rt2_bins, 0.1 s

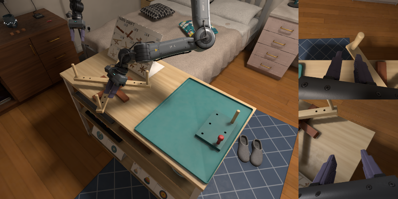R 387 -363 186, 49 37 -79, 60 -80 0, 56. L 579 164 162, 61 -11 -78, -18 -98 0, 30. Base. Camera 948 739 825, -52 -44 -74, -64 76 0

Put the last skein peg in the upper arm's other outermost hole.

0 128 128 128 128 128 128 102 118 143 126 128 127 134 175 128 128 128
